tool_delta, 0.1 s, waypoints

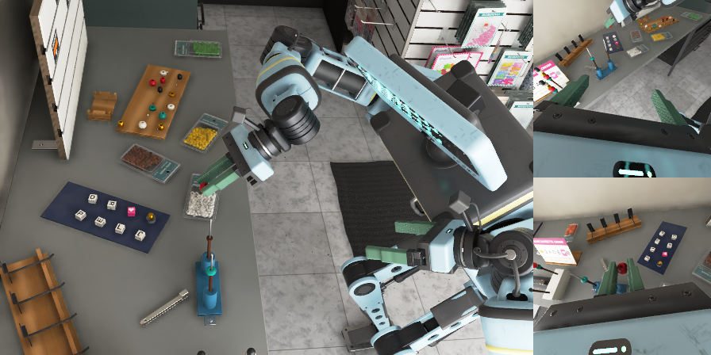R -26 809 740, -75 58 -32, -39 1 92, 18. L 293 761 601, -76 50 43, 61 30 74, 110. Base. Camera 1832, 8 72 69, 99 -11 0

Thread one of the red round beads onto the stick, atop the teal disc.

R499473499495500503494 L500500500500500500500 B500500500
